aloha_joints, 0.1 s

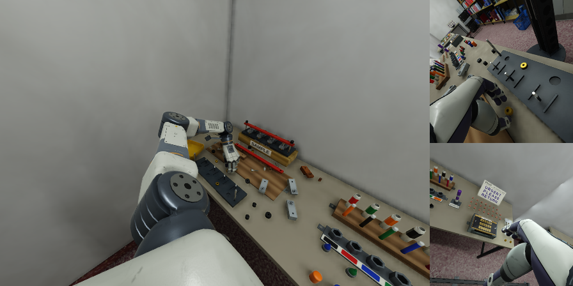R joints -50 83 104 110 96 -106 14, 341 -497 433, 0 0 -100, 100 0 0, 96, tips 15 -12 123, 21 106 124, 4 106 125, -13 107 122, -28 104 102. L joints 54 82 -79 64 131 -83 -122, 377 571 24, 0 -1 -100, 5 100 -1, 28, tips 15 -25 125, 23 -69 125, 7 -69 125, -10 -40 66, -21 -39 59. Torso joints 740. Base. Head 67 36. Camera 84 80 611, 32 74 -59, 92 -40 0
[0.939, 1.427, -1.371, 1.118, 2.287, -1.456, -2.124, 0.30, 0.015, -0.025, 0.125, 0.023, -0.069, 0.125, 0.007, -0.069, 0.125, -0.010, -0.040, 0.066, -0.021, -0.039, 0.059, -0.875, 1.446, 1.819, 1.919, 1.670, -1.852, 0.237, 1.00, 0.015, -0.012, 0.123, 0.021, 0.106, 0.124, 0.004, 0.106, 0.125, -0.013, 0.107, 0.122, -0.028, 0.104, 0.102, 0.740, 0.000, 0.000, 0.000, 1.164, 0.630]

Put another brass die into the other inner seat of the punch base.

[0.918, 1.411, -1.375, 1.099, 2.294, -1.439, -2.144, 0.16, 0.015, -0.033, 0.125, 0.023, -0.064, 0.125, 0.007, -0.064, 0.125, -0.010, -0.040, 0.066, -0.021, -0.039, 0.060, -0.875, 1.445, 1.819, 1.919, 1.670, -1.853, 0.237, 1.00, 0.015, -0.012, 0.123, 0.021, 0.106, 0.124, 0.004, 0.106, 0.125, -0.013, 0.107, 0.122, -0.028, 0.104, 0.102, 0.740, 0.000, 0.000, 0.000, 1.163, 0.630]
